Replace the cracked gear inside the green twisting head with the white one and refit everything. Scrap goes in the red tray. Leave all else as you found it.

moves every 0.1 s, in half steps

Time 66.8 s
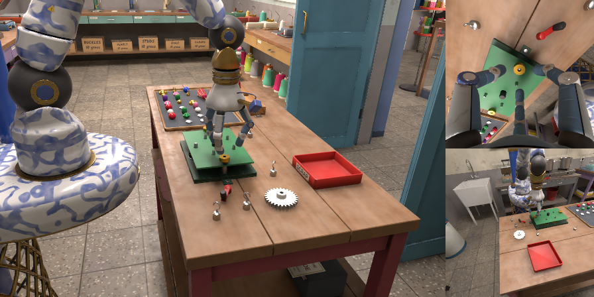C525 R503588442500600500403500475052t500466646i529517646m471517646e443471435

R499536498t500505500i496498500m504498500
R499534498t500505500i496498500m504498500
R499528498t500505500i496498500m504498500
R500518500t500505500i496498500m504498500
R500510500500500500500t500505500i496498500m504497500
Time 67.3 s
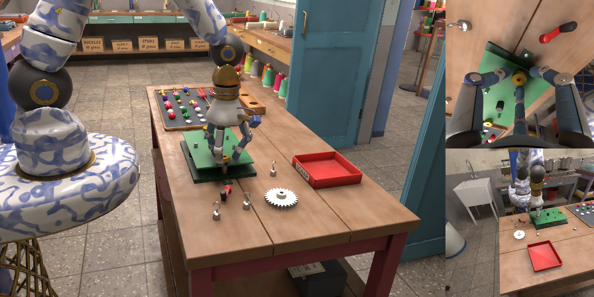C525 R503596442500600500403500474037t500474646i523514646m477514646e448474437

Rt500505500i496497500m504497500
Rt500505500i496497500m504497500
Rt500505500i496497500m504498500
Rt500505500i496498500m504498500
Rt500499500i496498500m500500501
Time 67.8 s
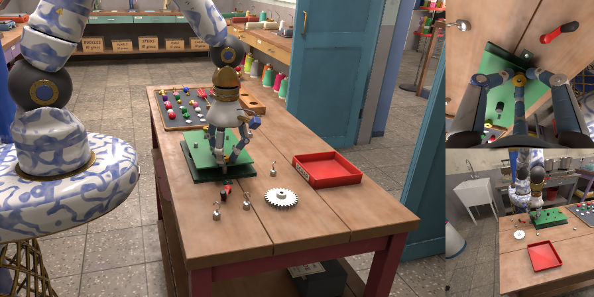C525 R503597442500600500403500475026t500480647i518510646m481511647e449474437

Ri496498500m500500499
Rt500502499i500499500m501499499
R500500500500496500500t500515494i486492492m516491492
R500500500500474500500t500523488i475486483m527484483
R500498500500446500500t500523487i474485481m528484481
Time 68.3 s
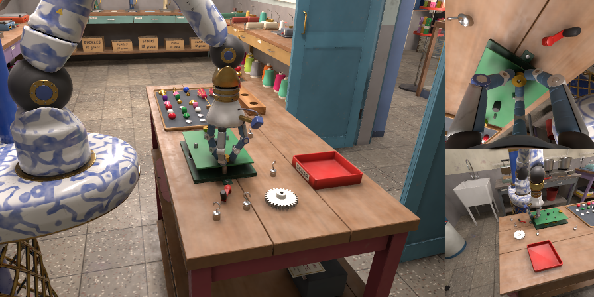C525 R503597442500600500408500462020t500482646i514508646m483510646e449474436

R498498501500416500500t500523488
R498498501500396500500t500524487i473484480m529483480
R498498501500386500500t500527484i470483476m532481476
R498498501500384500500t500530482i467482473m534479473
R497496499500384500500t500530481i466481472m535479472
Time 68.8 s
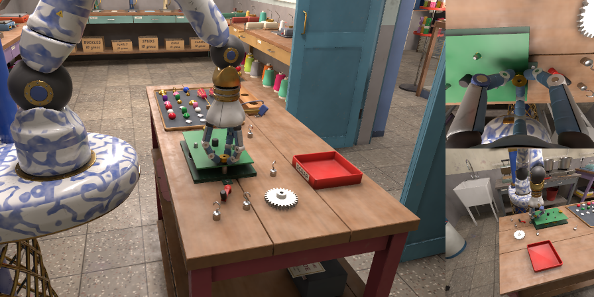C525 R503597442500600499482499402019t500482646i515508645m484510646e450474431

R497496499500384500500
R497496499500384500500m534478472
R497496499500382500500
R497496499500382500500
R497496499500384500500
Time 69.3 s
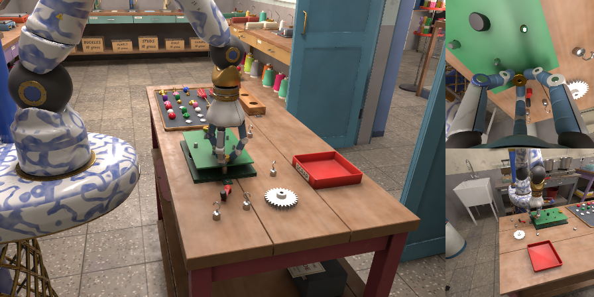C525 R503597442500600499579499439019t500482646i515507645m485511646e452474426

R497496499500384500500i465483471
R497496499500384500500
R499496498500384500500
R499496498500384500500
R499496498502384499500
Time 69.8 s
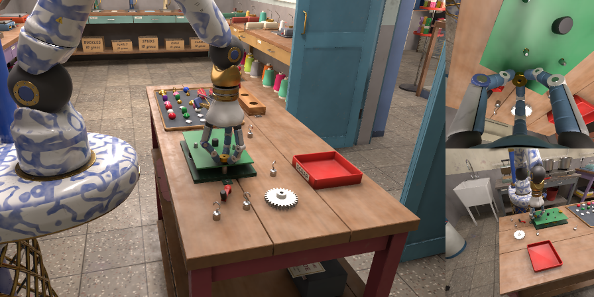C525 R503597442500600499591500541019t500483646i515508645m484511646e453474420

R499496498502384499500
R501496497500382500500
R502496499500384500500
R500494500500384500500m533477471
R500494500501384497500e507510464
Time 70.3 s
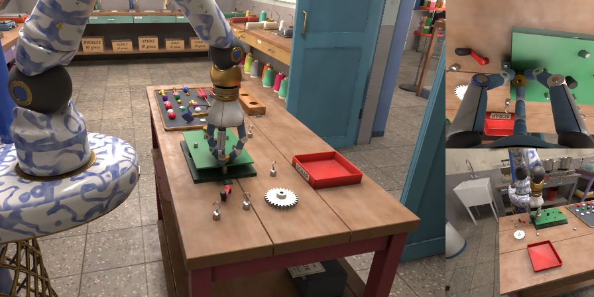C525 R503597442500600499506501600019t500482646i514508645m484510646e455476412

R501496502501384497500
R501494502502384499500
R501494502500384500500
R501494504501384497500
R501494504501384497500
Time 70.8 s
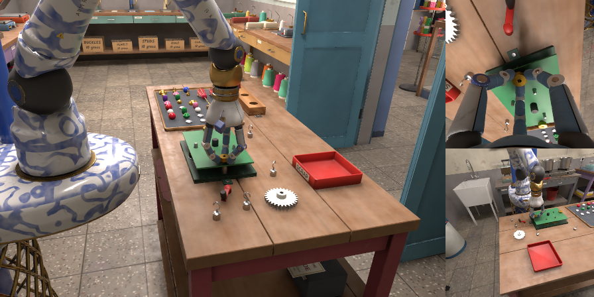C525 R503597441500600499414501551019t500482646i514508645m484510646e458479402

R499494504502384499500
R499494504502384499500
R499492504502388499500
R498492505501404497500
R498494505499430498500
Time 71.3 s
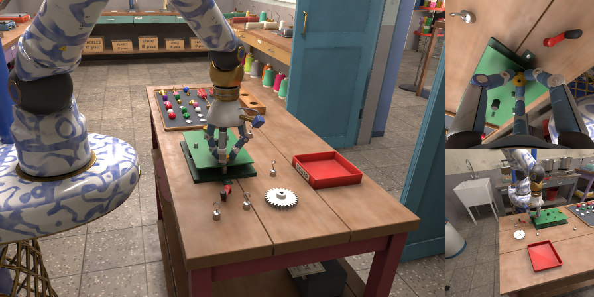C525 R503597441500600499409500458019t500482646i514508645m484510646e462485391

R498492505500462500500
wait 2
Rt501530481i465483472m534477471
Rt501523487i472486481m527481480
Rt500508496i490495495m510493495
R498490505500504500500t500499500i501500500m499500500
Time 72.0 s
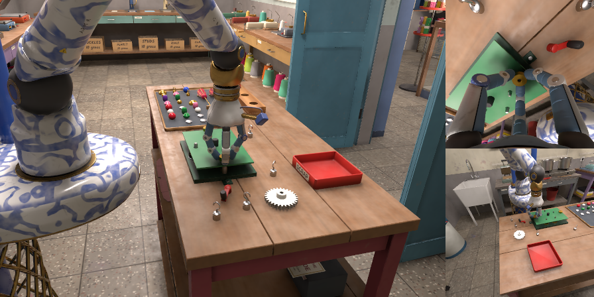C525 R503597441500600499415500448020t500482646i515509646m484511646e463487390

R497490503500526500500t500499500m499500500
R497492503501556502500t500498500i500500499m499500499
R496498501501586502500t500498500i500501499m498501500
R498500501501606502500t500495500i503503499m495503500e486478534
R498500501501616502500t500494500i505504500
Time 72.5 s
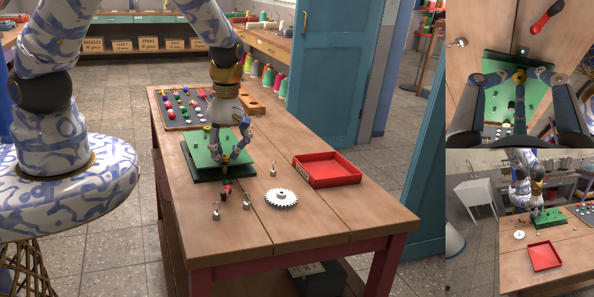C525 R503596442500600500400500504029t500478646i519510646m481512646e460482396

R500500500499618503500t500495500m496501500
R500500500499616503500
R500500500498618501500i501501500
R500500500498616501500
R500500500500616500500
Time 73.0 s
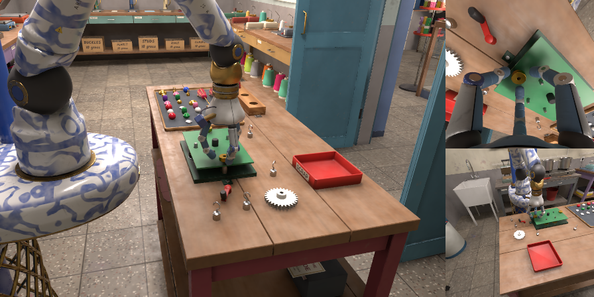C525 R503596442500600499459500591038t500473646i524514646m477513646e456477407

R502500499500618500500e490490527
R499498498501618502500
R499500498501616502500
R500500500499616503500
R500500500499616503500
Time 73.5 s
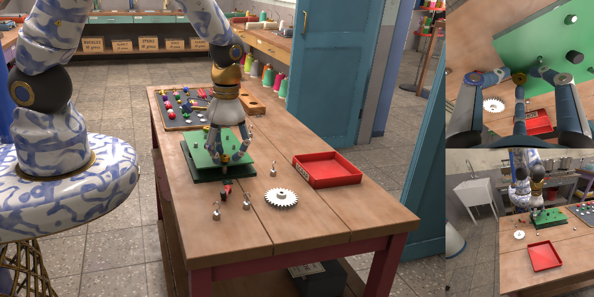C525 R503596442500600500570500571038t500473646i524514646m477513646e454475415

R500500500500616500500
R499500498500618500500
R500500500498618501500
R502500499498616501500
R500500500500616500500
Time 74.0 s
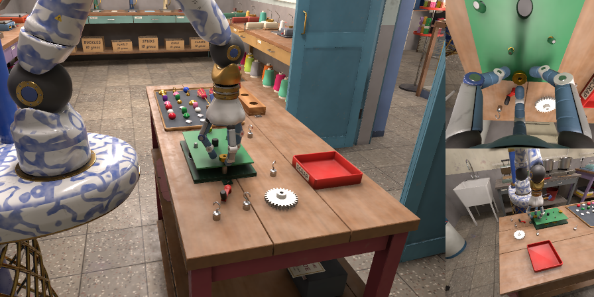C525 R503596442500600499595500470038t500473646i524514646m477513646e452474423

R499498498500616500500e494498515
R499498498500616500500
R500500500500618500500
R500500500500618500500
R500500500500616500500
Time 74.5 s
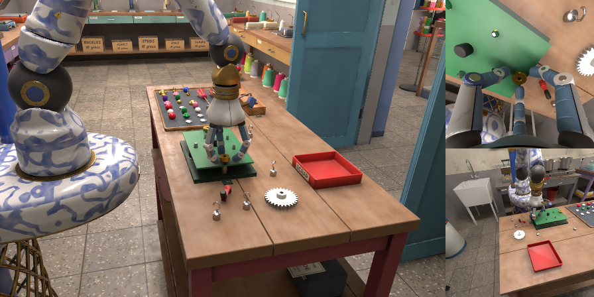C525 R503596442500600500516500401038t500473646i524514646m477513646e450473428

R500500500500616500500
R500500500500616500500
R500500500500618500500
R499500498499618503500
R500500500499612503500
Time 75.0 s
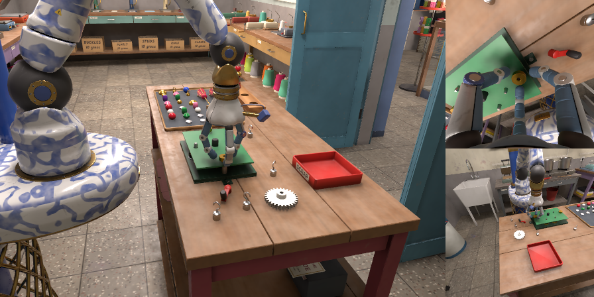C525 R503596442499600500420499440038t500473646i524514646m477513646e448474435

R500500500500594500500
R499500498499572498500e492504526
R499500498498538501500
R501500502498512501500
hold
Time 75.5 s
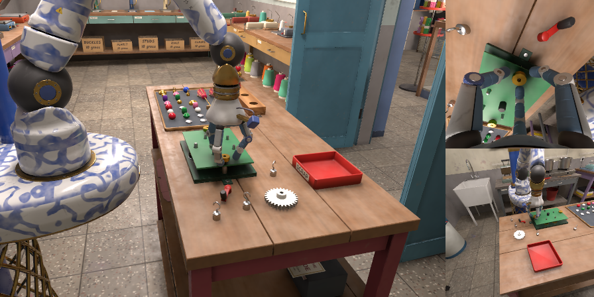C525 R503596442500600499402500481038t500473646i524514646m477513646e447474440

hold
R499502498t500502500i498499500m502499500
R499504498t500505500i496498500m504498500e501502508
Ri496498500e499502511
R500502500t500505500i496498500m504498500
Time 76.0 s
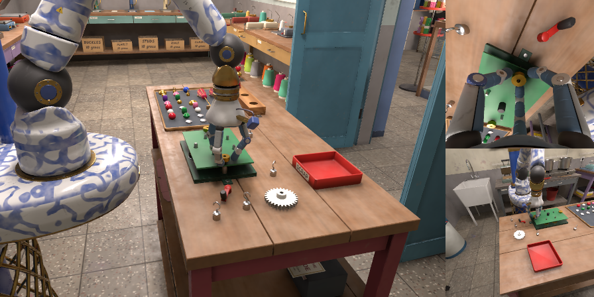C525 R503597442500600499402500480030t500477646i520512646m480512646e447475441

Rt500505500i496498500m504498500
Rt500505500i496498500m504498500
Rt500499500i496497500m499500500
R500500500500496500500t500499500i496497500
R500500500500474500500i496497500
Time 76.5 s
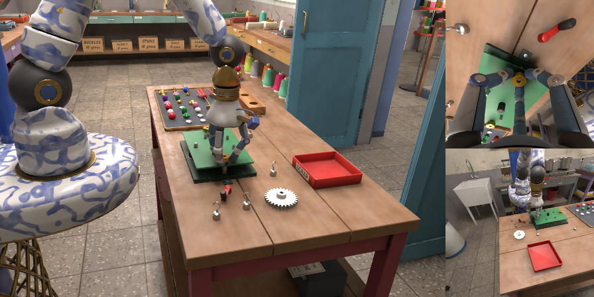C525 R503597442500600499402500479025t500479647i516509647m481511647e447475441

R500500500500446500500t500505498i495497498m506496498
R500500500502416499500t500512495i488492493m515492493
R501500502502394499500t500518491i481488487m521488488
R499498503500386500500t500520490i478486484m524487486
R498498501500384500500t500521489i476485482m525486484
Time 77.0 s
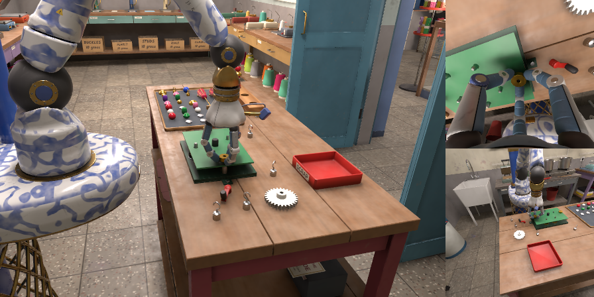C525 R503597442500600499456499410020t500481646i514509646m483510646e449474436

R498498501500384500500
R498498501500384500500i476485483
R496498501500384500500
R496498499500384500500
R496498499501384502500
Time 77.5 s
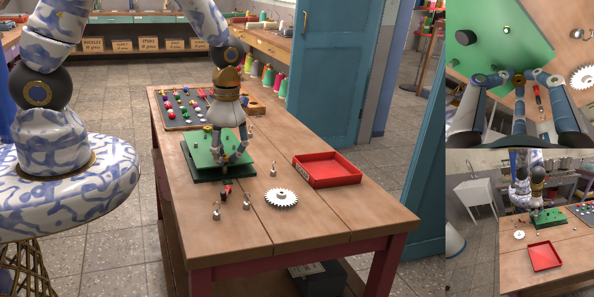C525 R504597442501600499559499419020t500481646i514508646m484510646e450474430

R496498499501384502500
R495498498500384500500
R497498497500384500500
R497498497500384500500
R497498497500384500500
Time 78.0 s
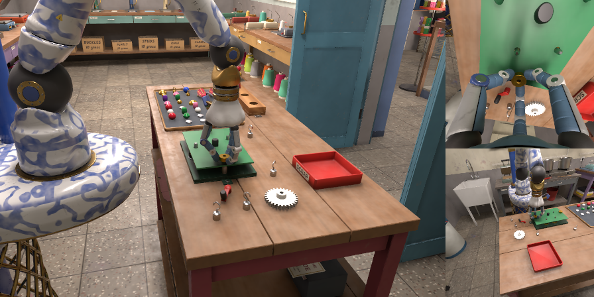C525 R503597443501600500599499515020t500481646i514508646m484510646e452474424

R497498497500384500500
R499498496500384500500
R499498496500384500500
R499498498500384500500
R501498497500384500500
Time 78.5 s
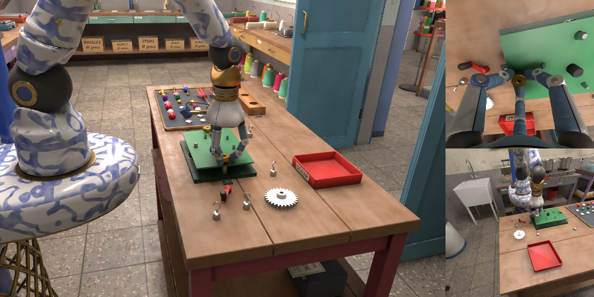C525 R503597442500600500542500591020t500481646i514509646m484510646e454474418

R501498497500384500500
R502498499500384500500
R502498499502384499500
R502498499501384497500i476484482m523484484
R503498501501384497500
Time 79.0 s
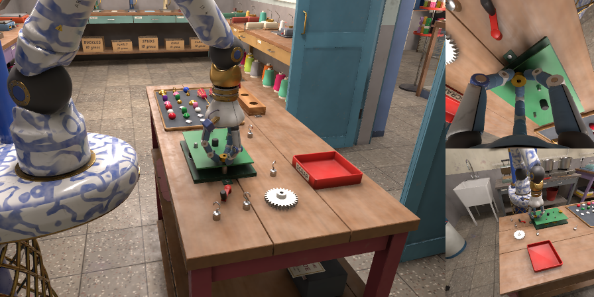C525 R503597442500600499431500573020t500481646i514508646m483510646e456476410

R503498501501384497500
R501498504502384499500
R501498504500384500500e516522454
R501498504501388497500
R499498504501406497500e513522458
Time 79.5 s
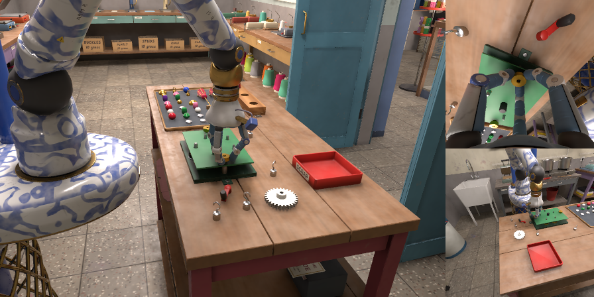C525 R503597441500600499403500476020t500481646i514508646m484510646e459481399

R500498506502430499500
R500498506500460500500
hold
hold
hold
R498496505t500511496i487491493m512492494
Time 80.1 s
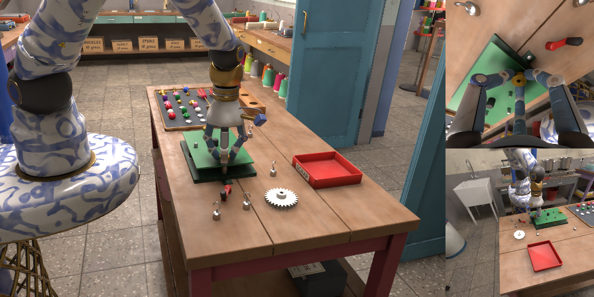C525 R503597441500600499412500452020t500481646i514508646m484510646e461484395

R498494505503506501500t500501500i499500500m501500500
R499494504503528501500t500499500i501500500m499500500
R499494504501556502500t500499499i500501499m498500499
R499496503498586501500t500498499i500501499m498500499
R498500501498606501500t500497500m497501500
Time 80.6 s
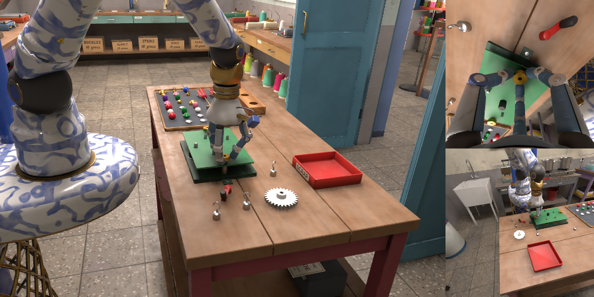C525 R503596442500600499401500489026t500479646i519510647m482511645e459481399

R498500501501616502500t500494500i505504499m496503501
R500500500501616502500i506504499m496502501
R502500499498616501500t500497500i505503500
R500500500498618501500m498501500
R500498500500618500500
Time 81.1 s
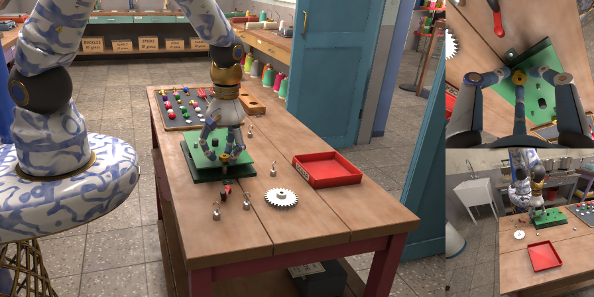C525 R503596442500600499445501583037t500473646i524514646m478513646e456476409

R499498498501616502500
R500500500501616502500
R502500499498618501500
R500500500498616501500
R500500500501616502500
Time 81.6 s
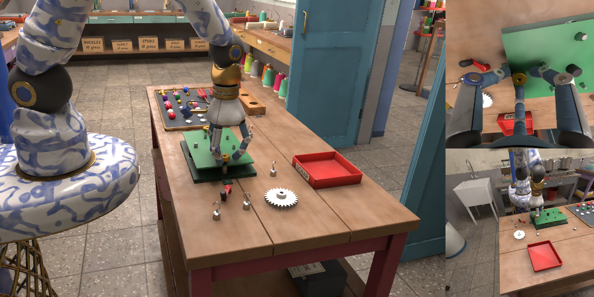C525 R503596442500600499540501592038t500473646i524514646m477513646e453474418

R499500498501616502500
R499500498500616500500e494496519
R500500500498616501500
R500500500498618501500
R500498500500618500500
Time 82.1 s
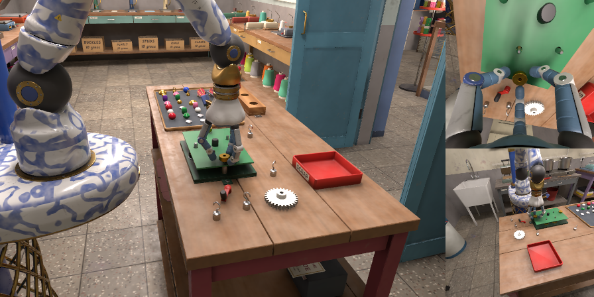C525 R503596442500600499600500496038t500473646i524514646m477514646e451473424

R499498498500616500500
R499500498500616500500
R500500500500616500500
R500500500500616500500
R500498500500618500500
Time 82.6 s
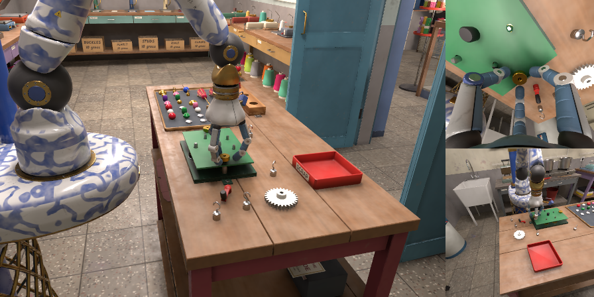C525 R503596442500600500542500409038t500473646i524514646m477514646e450473430

R500500500500618500500e495502516
R500500500498616501500
R499500498498616501500
R500500500500618500500
R500500500500616500500
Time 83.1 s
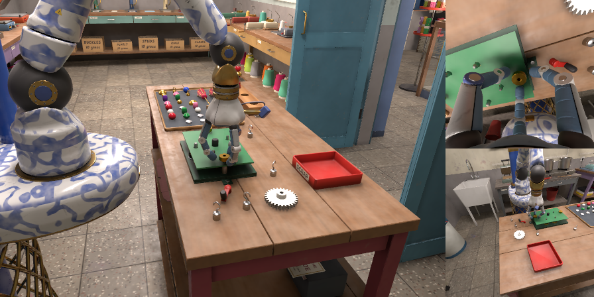C525 R503596442500600500438500422038t500473646i524514646m477514646e448474436

R499500498500612500500
R500500500500594500500
R500500500498570501500e494506532
R502498499498540501500
hold
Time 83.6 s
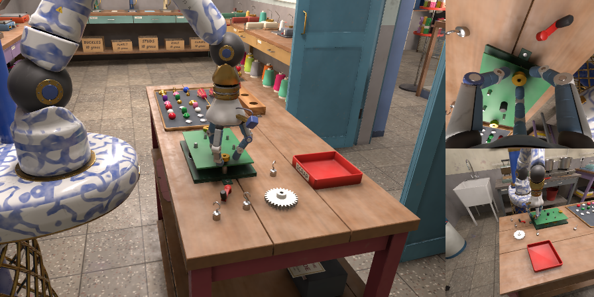C525 R503596442500600499401500484038t500473646i524514646m477514646e446475443

R499500498
hold
Rt500502500i498499500m501499500
R499502498t500504500i496498500m503498500e499502509
R499504498e500504513
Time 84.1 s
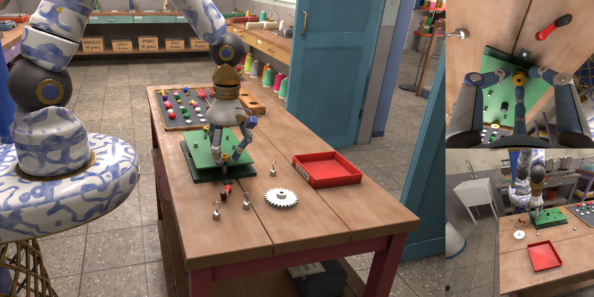C525 R503596442500600499401500486036t500474646i523513646m478513646e446475444

Rt500504500i496498500m503498500e499504511
R500502500t500504500i496497500m503498500
Rt500504500i496497500m503498500
Rt500504500i496497500m501499500
Rt500499500i496498500m499500500
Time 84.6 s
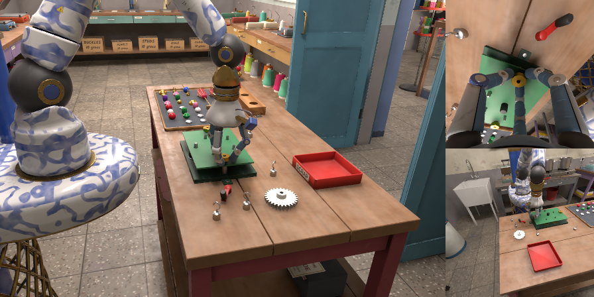C525 R503597442500600499401500486025t500480647i516509647m481511647e446476445

R500500500500496500500i496498500
R500500500500474500500t500504499i496498498m505497498
R500500500500446500500t500513495i486492492m515491493
R501500502502416499500t500517493i482489488m520489490
R501500502502394499500t500517492i481488488m520489489
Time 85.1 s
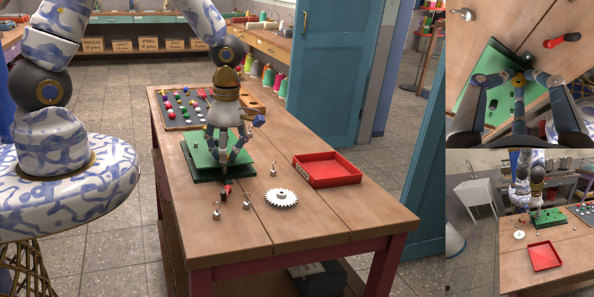C525 R503597442500600500413500450021t500481646i514508646m483510646e447475442

R498498501500386500500t500518491i479487486m521488488
R498498501500384500500t500520490i477486484m523486486
R498500501500384500500t500521489i476486483m524486485
R498498501500384500500
R496498499500384500500
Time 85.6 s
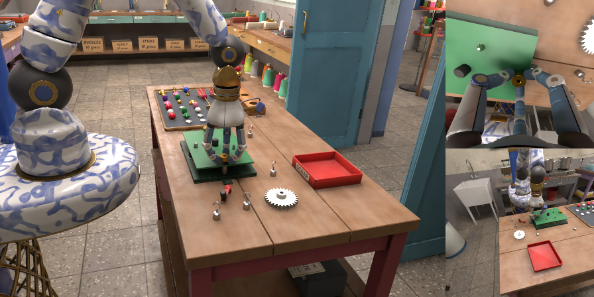C525 R503597442500600499503499400020t500481646i514508646m484510646e449474435

R496500499501384502500
R496498499501384502500
R497498497500384500500
R497500497500384500500
R497500497500384500500
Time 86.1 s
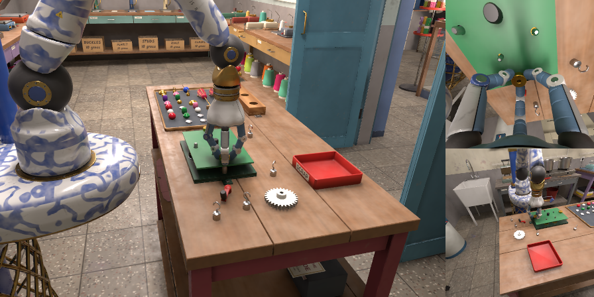C525 R503597443500600499590499456020t500481646i514508646m484511646e450474429

R497498497500384500500
R497498497500384500500
R499500496500384500500i475486483m522484485
R499500496500384500500
R501498496500384500500
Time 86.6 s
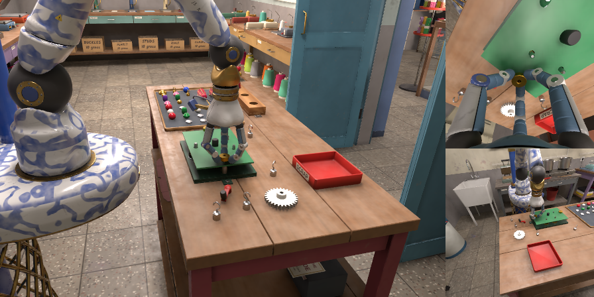C525 R503597443500600500586500550020t500482646i514508646m484511646e452474423

R501500497500384500500
R501500497500384500500
R501498497500384500500
R502498499502384499500
R502500499501384497500
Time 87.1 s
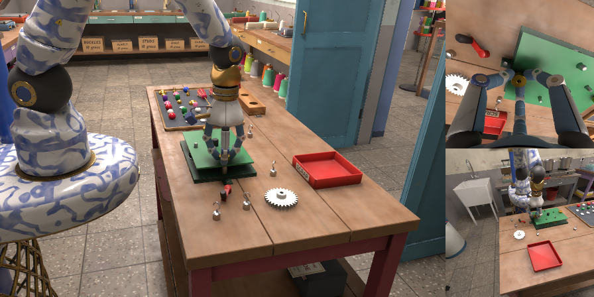C525 R503597442499600500485500599020t500481646i514508646m484510646e454475416

R502500499501384497500
R503498501500384500500
R503498501500384500500
R501500504501384497500
R501500504502384499500
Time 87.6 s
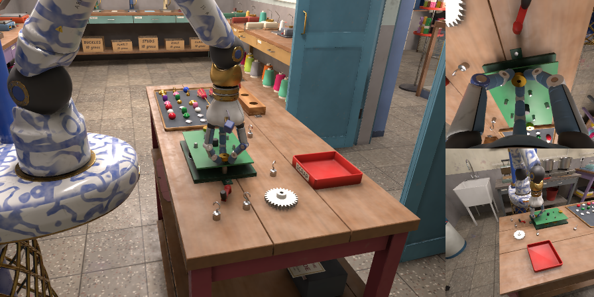C525 R503597442500600499405500532020t500481646i514508646m484510646e456477408

R501498504502388499500e516518454
R501498504502406499500
R499498504502430499500
R499496504502460499500t501521488i475487483
R498494505
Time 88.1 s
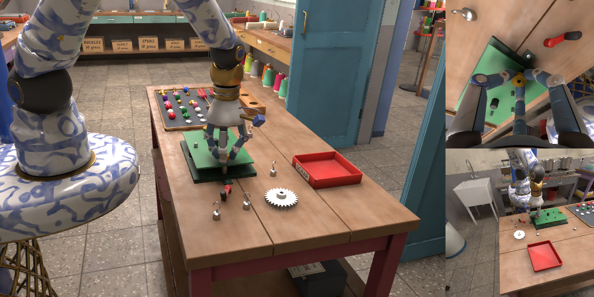C525 R503597441500600499408500460020t500482646i514508646m484511646e459480399

R498494505500498500500
hold
hold
hold
R499486503t501519490i478488486m520484487
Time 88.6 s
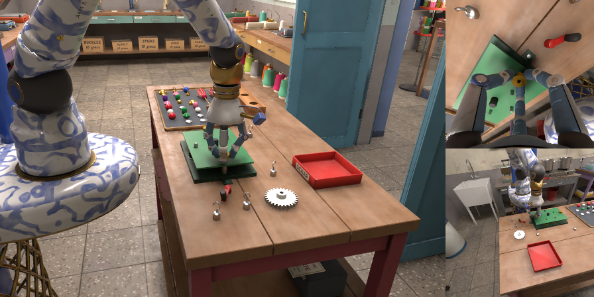C525 R503596442500600499410500457020t500482646i514508646m484511646e459480399

R504474501500508500500t501518491i479489487m518485488
R526474491500538500500t501517491i480490488
R552484478501572502500t501516492i482489489m518486489
R571492472501596502500t501516492m518487489
R576496468500606500500t501516492
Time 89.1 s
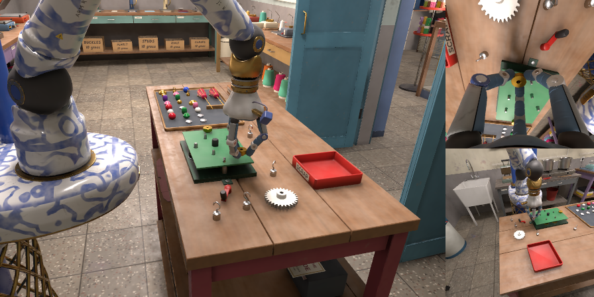C525 R515591437500600500401500513020t500482646i513509646m482510646e459480401

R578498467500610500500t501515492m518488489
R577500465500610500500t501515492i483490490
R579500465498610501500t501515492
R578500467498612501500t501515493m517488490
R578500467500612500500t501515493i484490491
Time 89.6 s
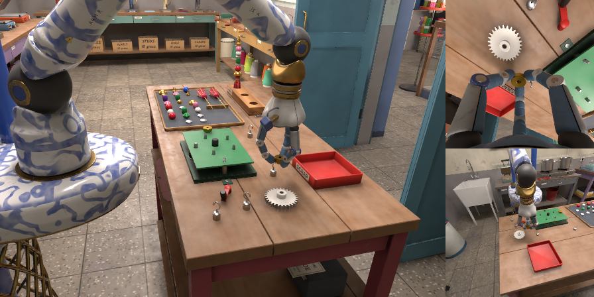C525 R536591428499600500462500592020t500481646i513509646m482510646e469486405

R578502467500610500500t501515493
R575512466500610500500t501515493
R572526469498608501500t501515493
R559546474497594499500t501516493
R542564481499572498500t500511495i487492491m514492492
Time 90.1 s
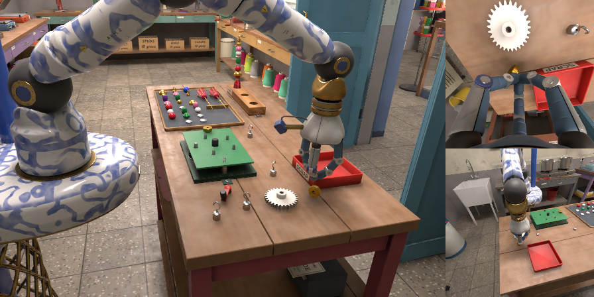C525 R554598420499600500552501585000t500492642i504503641m492502641e481499410

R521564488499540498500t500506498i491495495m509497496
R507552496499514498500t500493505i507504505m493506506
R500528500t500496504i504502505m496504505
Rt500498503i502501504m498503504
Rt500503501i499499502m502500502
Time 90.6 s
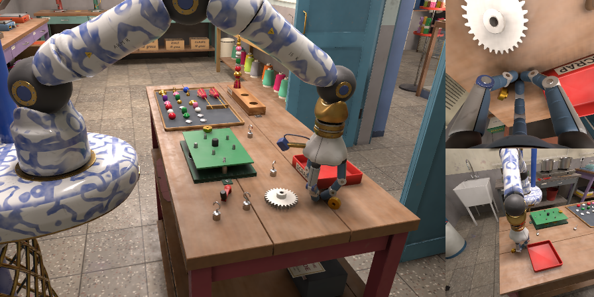C525 R556607419500600499562500578007t500488646i508505646m489506646e485506411

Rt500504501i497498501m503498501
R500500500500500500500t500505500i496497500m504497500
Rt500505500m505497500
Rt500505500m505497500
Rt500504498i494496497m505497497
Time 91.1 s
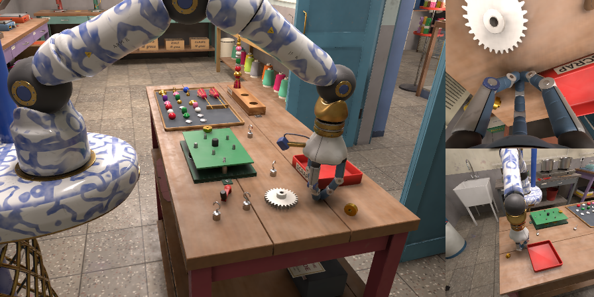C525 R556607419500600499562500578000t500493648i507504648m493504648e485506411

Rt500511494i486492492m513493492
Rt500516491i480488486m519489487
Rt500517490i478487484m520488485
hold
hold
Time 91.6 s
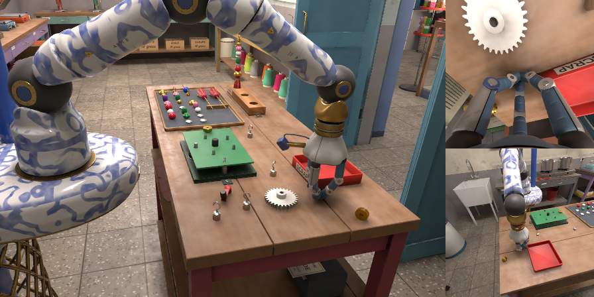C525 R556607419500600499562500578000t500494647i505503647m494503647e485506411

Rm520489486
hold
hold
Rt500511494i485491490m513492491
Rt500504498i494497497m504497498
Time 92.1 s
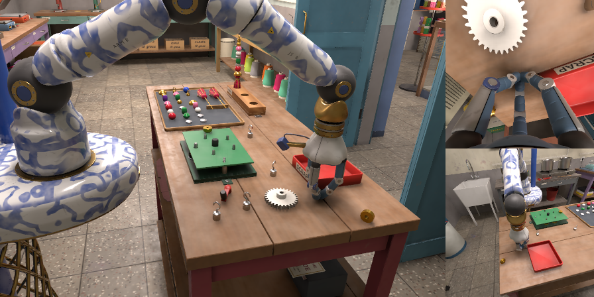C525 R556607419500600499562500578000t500494647i505503647m494504647e485506411

Rt500503498
Ri495497497m504497497
hold
R500492500t500503498i496498497m504498497
R501470497t500494499i504503499m496502499
R514452487499500498500t500482500i515509500m486508500
